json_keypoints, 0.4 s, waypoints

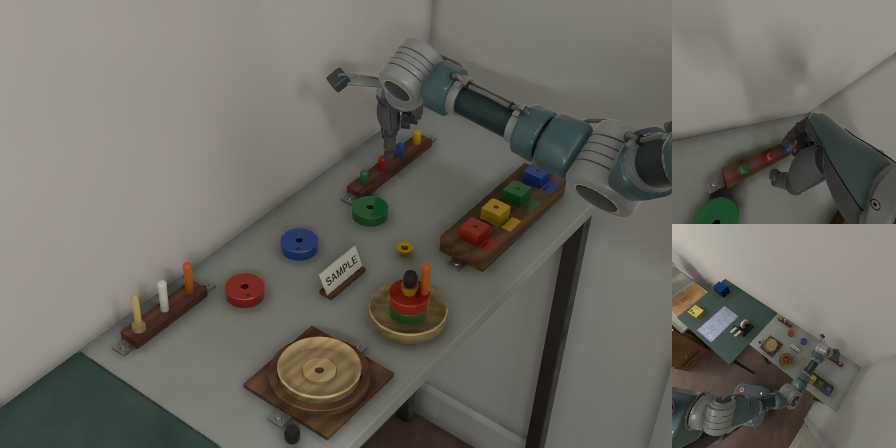R 485 -665 68, 1 0 -100, 22 -98 1, 25, tips 15 19 124, 15 75 126, 7 44 74, -10 40 66, -22 39 60. Base. Camera 310 770 1077, 14 -76 -63, -98 -19 2
{"arm": {"points": [483.3, -664.6, 187.7, 479.8, -643.1, 67.5, 489.7, -686.8, 67.8], "thumb": [15.1, 19.3, 123.9], "index": [15.1, 74.8, 125.5], "middle": [6.5, 43.6, 73.7], "ring": [-9.7, 40.3, 66.3], "little": [-21.6, 38.7, 59.6]}, "base": [0.0, 0.0, 0.000]}

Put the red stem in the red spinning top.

{"arm": {"points": [493.9, -664.7, 179.7, 487.0, -643.5, 59.6, 498.9, -687.3, 59.7], "thumb": [15.2, 19.2, 124.0], "index": [15.1, 75.4, 125.4], "middle": [6.5, 43.6, 73.2], "ring": [-9.7, 40.3, 66.4], "little": [-21.4, 38.7, 59.5]}, "base": [0.2, -0.9, -0.001]}
